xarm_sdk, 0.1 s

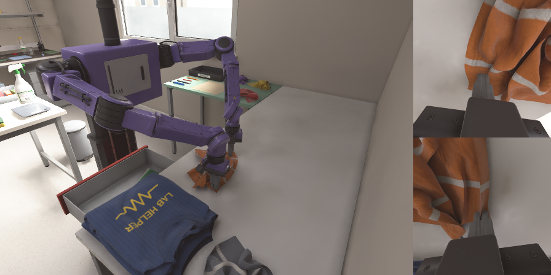R 550 14 802, 0 0 -100, 99 15 1, 3. L 469 252 794, 0 0 -100, -83 -56 0, 0. Base. Camera 935 -549 1416, -52 69 -50, 79 61 0
right.set_servo_cartesian([549.8, 14.1, 802.3, 179.7, -0.1, 98.8])
right.set_gripper_position(23)
left.set_servo_cartesian([468.9, 252.5, 793.9, 180.0, 0.2, -56.2])
left.set_gripper_position(0)
base.move(0.0, 0.0, 0.0)

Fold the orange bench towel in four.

right.set_servo_cartesian([550.2, 14.3, 802.0, 179.7, -0.1, 98.8])
right.set_gripper_position(4)
left.set_servo_cartesian([470.0, 254.0, 795.2, 180.0, 0.3, -56.2])
base.move(-0.2, 0.0, 0.0)
